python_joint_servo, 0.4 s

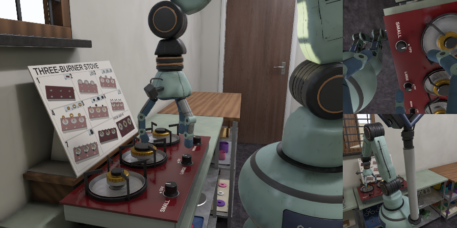R joints 79 5 131 11 45 43, 58 -327 218, 0 3 -100, -65 -76 -2, 103, tips 0 -60 147, 52 30 147, -52 30 147. Torso joints 285. Base. Camera 636 -180 408, -94 -24 -23, -25 97 0
arm.servo_j([1.385, 0.091, 2.280, 0.185, 0.783, 0.755])
arm.gripper.move(0.103)
arm.move_thumb(0.000, -0.060, 0.147)
arm.move_index(0.052, 0.030, 0.147)
arm.move_middle(-0.052, 0.030, 0.147)
torso.move(0.285)
base.move(0.000, 0.000, 0.000)

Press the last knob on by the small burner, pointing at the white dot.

finish()
